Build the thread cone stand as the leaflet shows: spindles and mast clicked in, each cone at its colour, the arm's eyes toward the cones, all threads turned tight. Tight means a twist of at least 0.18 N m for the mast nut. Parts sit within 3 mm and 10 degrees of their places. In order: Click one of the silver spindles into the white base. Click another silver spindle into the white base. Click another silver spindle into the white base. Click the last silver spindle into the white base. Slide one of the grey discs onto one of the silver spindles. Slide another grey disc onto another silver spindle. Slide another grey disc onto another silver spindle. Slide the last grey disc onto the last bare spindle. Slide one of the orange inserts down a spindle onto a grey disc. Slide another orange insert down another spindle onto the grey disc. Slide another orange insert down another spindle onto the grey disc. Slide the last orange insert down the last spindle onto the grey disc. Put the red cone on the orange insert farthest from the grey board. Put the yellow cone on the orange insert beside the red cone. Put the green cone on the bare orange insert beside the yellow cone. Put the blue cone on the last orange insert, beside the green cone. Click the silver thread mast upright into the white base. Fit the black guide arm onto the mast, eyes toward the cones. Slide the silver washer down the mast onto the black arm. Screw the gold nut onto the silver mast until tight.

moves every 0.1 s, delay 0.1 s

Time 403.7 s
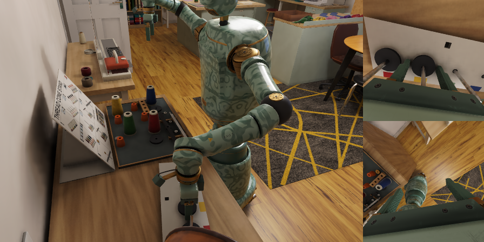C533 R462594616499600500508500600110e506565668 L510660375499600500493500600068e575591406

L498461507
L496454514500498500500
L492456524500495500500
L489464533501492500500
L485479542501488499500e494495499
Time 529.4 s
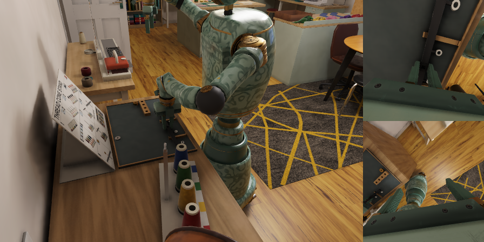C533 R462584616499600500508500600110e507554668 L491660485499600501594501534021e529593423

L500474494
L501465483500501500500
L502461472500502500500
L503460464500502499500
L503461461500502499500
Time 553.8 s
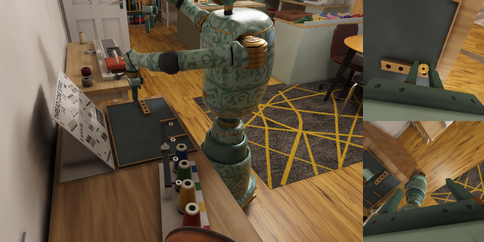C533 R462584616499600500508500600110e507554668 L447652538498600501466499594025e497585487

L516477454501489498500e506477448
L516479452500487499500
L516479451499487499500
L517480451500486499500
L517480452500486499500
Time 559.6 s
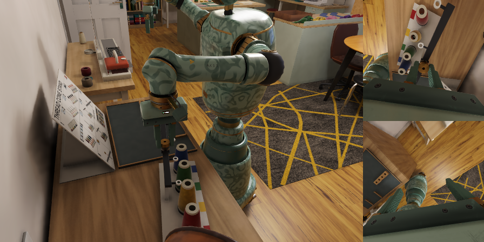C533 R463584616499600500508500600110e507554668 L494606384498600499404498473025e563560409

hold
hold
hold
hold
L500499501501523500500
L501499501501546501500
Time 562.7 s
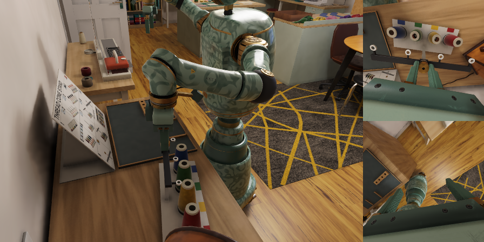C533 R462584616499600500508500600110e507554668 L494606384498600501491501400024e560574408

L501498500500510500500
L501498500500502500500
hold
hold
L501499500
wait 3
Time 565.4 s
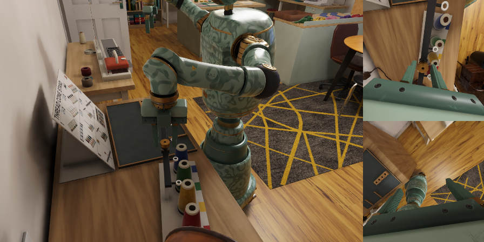C533 R462584616499600500508500600110e507554668 L495606384498600500599502512036e562570408

L500500501500444500500
L500499500500445500500e502492500
L501499500501444500500
L501499500501445500500
L500500500500445500500
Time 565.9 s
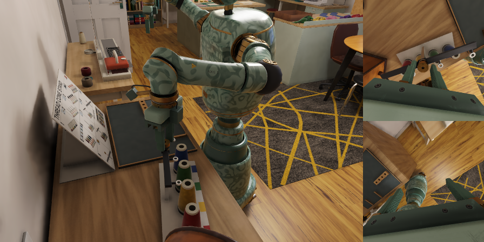C533 R463584616499600500508500600110e507554668 L495606384498600500538500592036e563567408

L500500500500444500500
L500500501500445500500
L500499501500445500500
L500499500501445500500
L500499500501444501500
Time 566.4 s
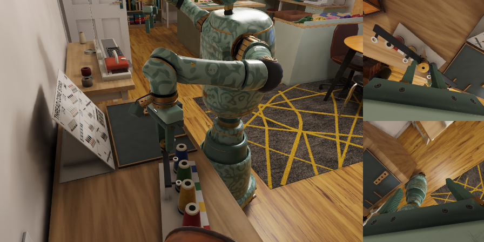C533 R463584616499600500508500600110e507554668 L495606384498600500439499579036e563565408

L501500500500445500500
L501500500500445500500e501493501
L500499500500445500500
L500499500500445500500
L501500500500459500500
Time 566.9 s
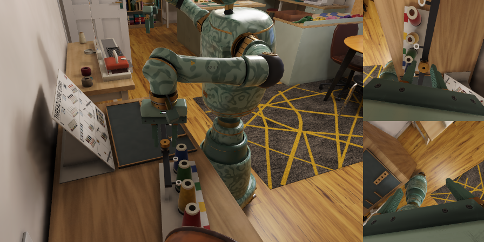C533 R462584616499600500508500600110e507554668 L495606384498600500400498496036e563562408

L501500500500481500464
hold
hold
hold
hold
L501499501500515500500
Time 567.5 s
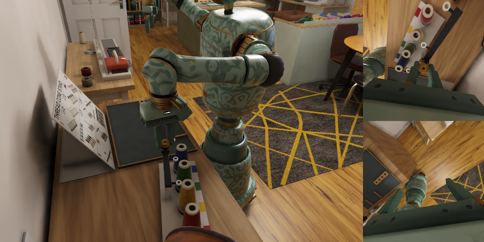C533 R462584616499600500508500600110e507554668 L494606384498600500408499460024e563561408

L501499501500539500500
L501499501500553500500
L501499501500557500500
L501499501500557500500
L501499501500557501500e501503500
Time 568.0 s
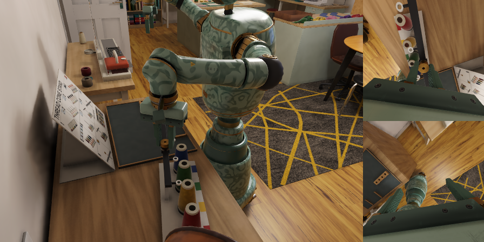C533 R462584616499600500508500600110e507554668 L495606384498600500404498529024e563563408

L501499501500558500500
L501499501500558500500
L501499501500557500500
L501499501500557500500
L501499501500558500500
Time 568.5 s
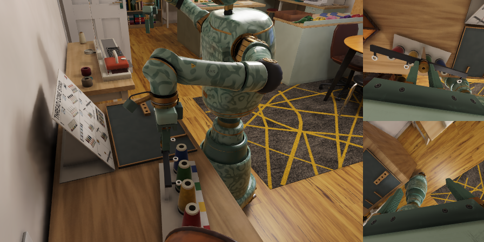C533 R462584616499600500508500600110e507554668 L495606384498600500492500600024e563566408

L501499501500558500500
L501499501500557500500
L501499501500558500500e501501500
L501499501500558500500
L501499501500557500500
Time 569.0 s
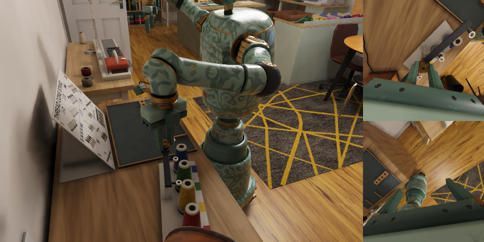C533 R462584616499600500508500600110e507554668 L495606384498600500585501553024e562568408

L501499501500557500500
L501499501500557500500
L501499501500557500500
L501499501500557500500
L501499501500558500500
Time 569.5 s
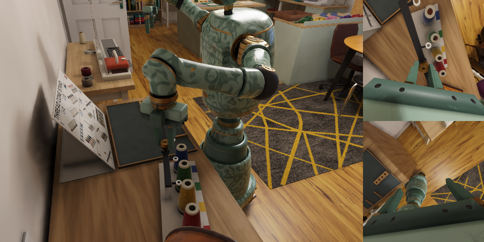C533 R462584616499600500508500600110e507554668 L494606384498600501586502449024e561571408

L501499501500557500500
L502499501500557500500
L502499501500558500500
L501499500500542500500e499500500
L501498500500519500500
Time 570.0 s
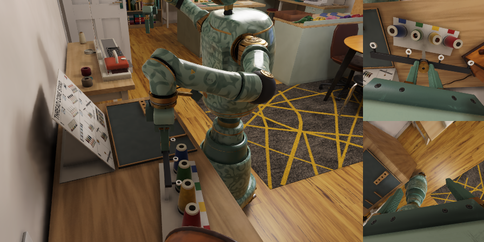C533 R462584616500600500508500600110e507554668 L494606384498600501498500400024e560574408

hold
hold
L502498500500500500512
hold
hold
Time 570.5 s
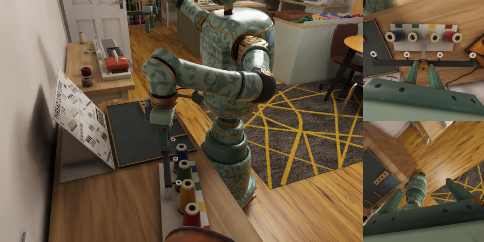C533 R462584616499600500508500600110e507554668 L494606384498600501489500401026e560573408

L500500501
L500500501500494500500
L500500500500474501500
L501500500500454501500
L501500500500446500500
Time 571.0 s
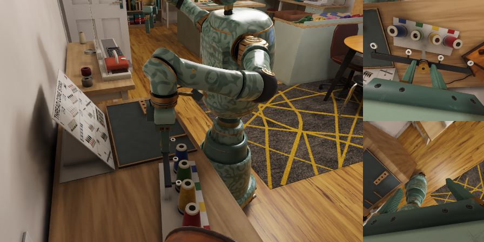C533 R462584616499600500508500600110e507554668 L495606384498600500516501401036e561573408

L501499501500445500500
L500500501500444500500
L500500500500444500500
L501499500501444500500
L501499501501445500500
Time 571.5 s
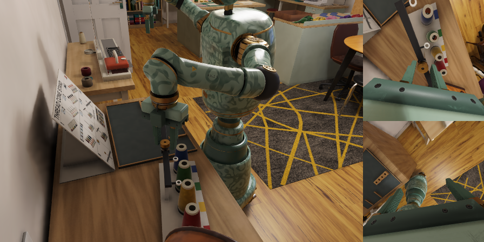C533 R463584616499600500508500600110e507554668 L495606384498600500594502465036e562571407

L501500500500444500500
L500500500500445500500
L500499500500444500500
L500499500500445500500
L500500501500445501500
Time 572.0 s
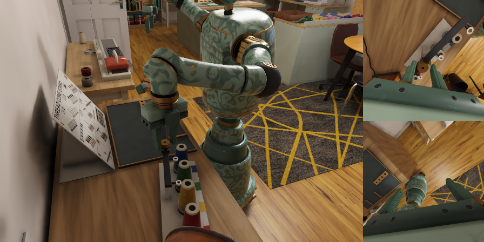C533 R462584616499600500508500600110e507554668 L495606384498600500583502556036e562569408

Re500500500 L500500501500445501500e502493500
L501499500501444500500
L501499500501444500500
L500500500501444500500
L500499500500445500500
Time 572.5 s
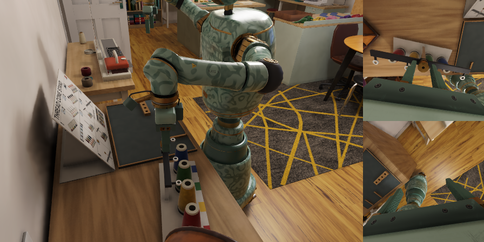C533 R462584616499600500508500600110e507554668 L495606384498600500481500598036e563566408

L500499500500445500500
L500500501501445501500
L501500501501444501500
L501499500500444500500
L500499500500445500500e501492502
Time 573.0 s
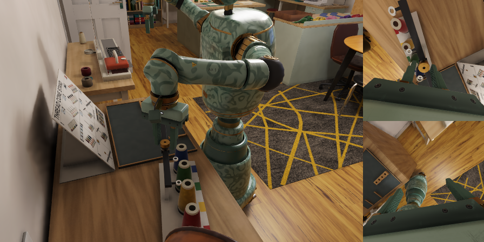C533 R463584616499600500508500600110e507554668 L495606384498600500405498532036e564564408

L500499500501445500500
L500499500501445500500
L501500500500450500500
L501500500500470501500
L501500500500490500464
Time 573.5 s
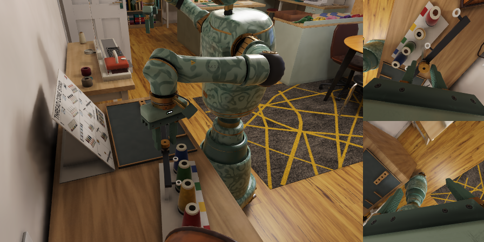C533 R462584616499600500508500600110e507554668 L495606384498600500420498440036e563561408

L500500500500499500500
L500500501
hold
L501499501500506500500
L501499501500526500500
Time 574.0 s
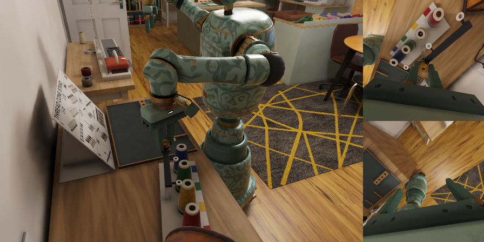C533 R462584616499600500508500600110e507554668 L495606384498600500422498438024e563561408

L501499501500546500500
L501499501499555500500
L501499501499557500500
L501499501500557500500
L501499501500557500500e500502500
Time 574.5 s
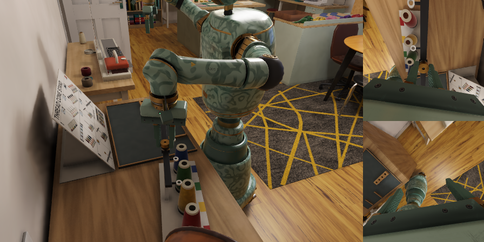C533 R462584616499600500508500600110e507554668 L494606384498600500402498521024e563563408

L502499501500557500500
L502499501499556500500
L502499501499557500500
L502499501499557500500
L502499501499557500500
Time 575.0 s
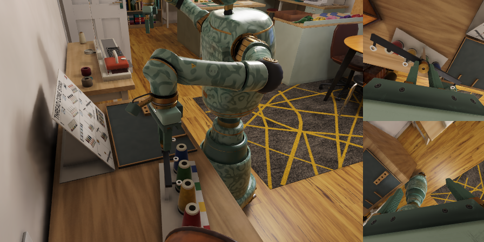C533 R462584616500600500508500600110e507554668 L494606384497600500471499596024e563565408

L502499501499556499500
L502499501499556499500
L502499501499557500500
L502499500499557500500e502503500
L502499500499557500500
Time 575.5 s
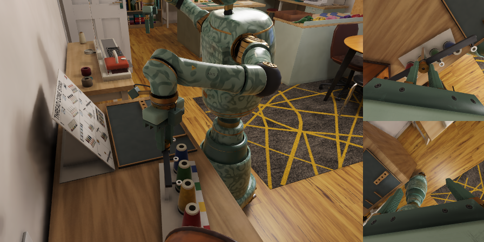C533 R462584616499600500508500600110e507554668 L494606384497600501569501573024e563568408

L502499500499557500500
L502499500499557500500
L502499500499557500500
L502499500499557500500
L502499500499557501500
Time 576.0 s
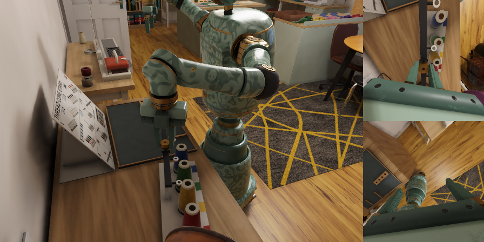C533 R462584616499600500508500600110e507554668 L495606384498600501597502476024e562570408

L502499500499556501500e500502499
L502499500499556500500
L502499500499556500500
L501499500499557500500
L501499500499552500500
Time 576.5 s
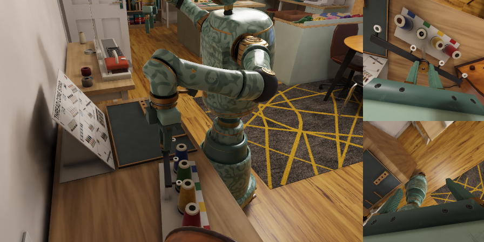C533 R462584616500600500508500600110e507554668 L495606384498600501537501407024e561573408

L501499500499531500500
hold
hold
L502498500500500500512
hold
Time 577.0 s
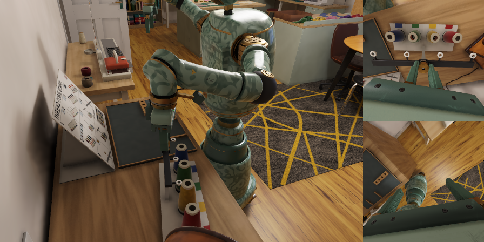C533 R462584616499600500508500600110e507554668 L495606384498600501489500401024e561574408

hold
L500500501
hold
L500500500500486500500
L500499500500463500500
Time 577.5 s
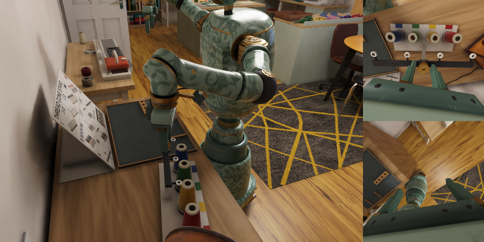C533 R462584616499600500508500600110e507554668 L495606384498600501489500401036e561574408

L500499500500449500500
L501500500500444500500
L501500500500444500500
L500499500500445500500
L500499501500445500500
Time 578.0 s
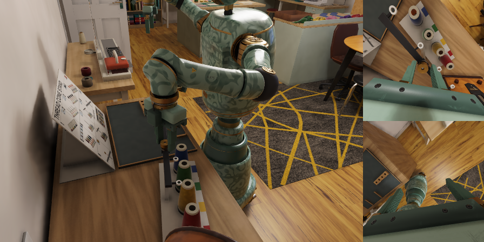C533 R463584616499600500508500600110e507554668 L495606384498600500578502437036e562572408

L501500501500445500500
L501500500500444500500
L500499500500445500500e501491500
L500499501500445500500
L500499500500444501500
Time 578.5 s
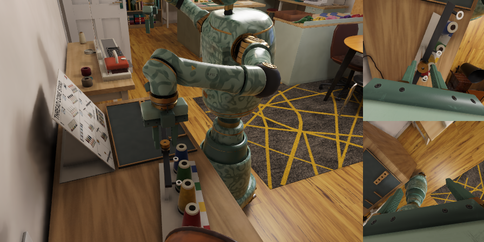C533 R462584616499600500508500600110e507554668 L495606384498600500593502537036e562569408

L501500500500444501500
L501500500500445500500
L500500500501445500500
L500499500501444500500
L500499501500444500500
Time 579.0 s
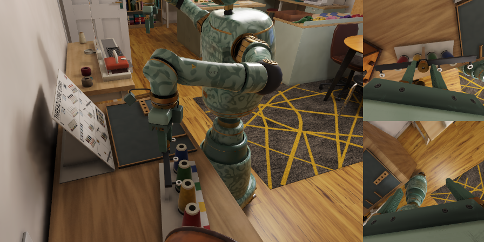C533 R463584616499600500508500600110e507554668 L495606384498600500524500597036e563567408

L500499501500444500500
L501500500500445500500
L501500500500444501500
L500500500500445501500e501493501
L500499500501445500500
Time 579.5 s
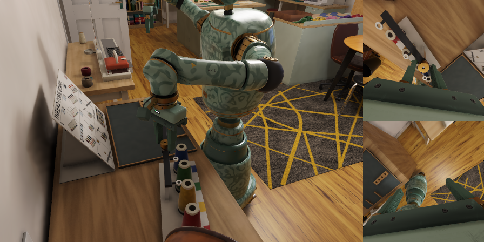C533 R462584616499600500508500600110e507554668 L495606384498600500420498560036e563565408

L500499501500445500500
L500500500500445500500
L500500500500445501500
L501499500500445501500
L501499500500459500500
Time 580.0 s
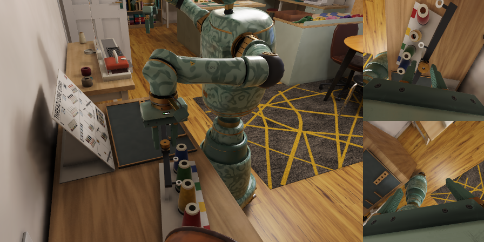C533 R462584616500600500508500600110e507554668 L494606384498600500405498470036e563562408

L500499500500481500464
hold
L501500501
hold
hold
L501500501500515500500
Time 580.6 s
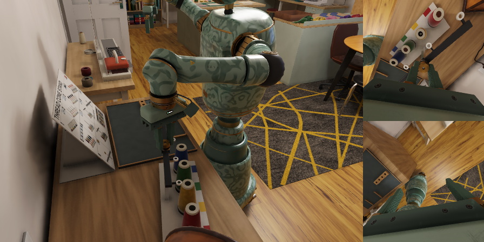C533 R462584616499600500508500600110e507554668 L494606384498600500422498437024e563561408

L501500501500538500500
L501500501500552500500
L501500501500556500500e500502500
L501500501500557500500
L501500501500557500500
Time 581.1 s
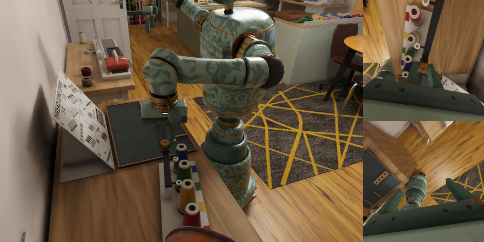C533 R462584616499600500508500600110e507554668 L494606384498600500400498500024e563562408

L501500501500557500500
L501500501500557499500
L501500501500556499500
L501500501500556500500
L501500501499557500500
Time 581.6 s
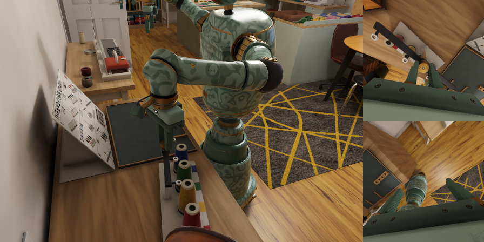C533 R462584616499600500508500600110e507554668 L495606384498600500451499587024e563565408

L501500501499557500500
L501500501499557500500
L501500501499556499500e501502500
L501500501499556499500
L501500501500556500500
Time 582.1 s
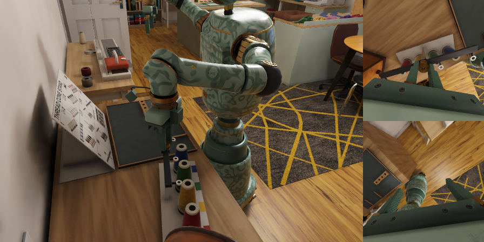C533 R462584616499600500508500600110e507554668 L495606384498600500553501585024e563567408

L501499501500557500500
L501499501499557500500
L501499501499557500500
L502499501500557500500
L502499501500556500500
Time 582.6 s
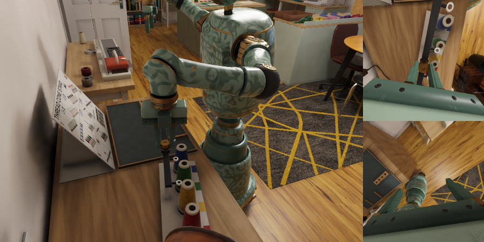C533 R462584616499600500508500600110e507554668 L495606384498600500600502507024e562570408

L502499501499556500500
L501499501499557499500e498501500
L501499501499557499500
L502499501500557499500
L502499501500557499500
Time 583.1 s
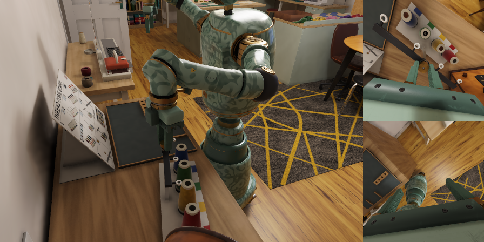C533 R462584616499600500508500600110e507554668 L494606384498600500555501416024e561572408

L502499500499542500500
L502499500500519500500
hold
hold
L502499500500501500512
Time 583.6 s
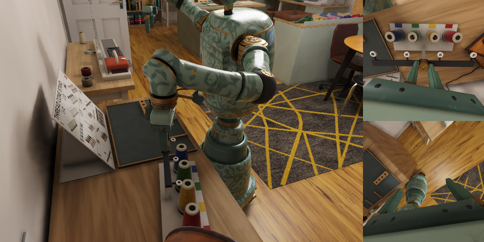C533 R462584616499600500508500600110e507554668 L494606384498600500489500401024e561574408

hold
hold
hold
L500500501500494499500
L501500501500474499500
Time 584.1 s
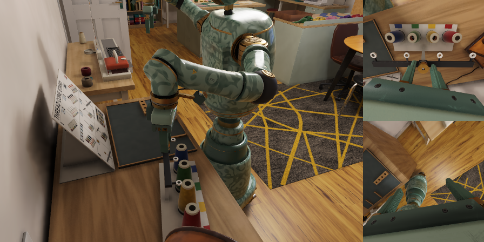C533 R463584616499600500508500600110e507554668 L495606384498600500488500401036e561574408

L501500500499454500500
L501500500499446500500
L500500500500444500500
L500499500500444501500
L500499501500444501500
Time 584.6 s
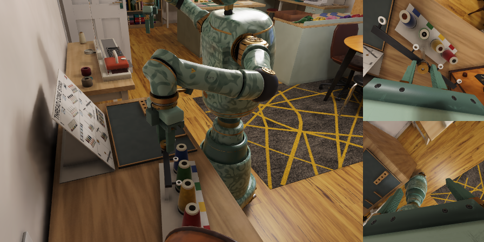C533 R463584616499600500508500600110e507554668 L495607384499600500553500415036e561572408

L501499500500445500500
L501499500500445500500
L500500501500445500500
L500500500500445500500
L500499500500445501500e503493500
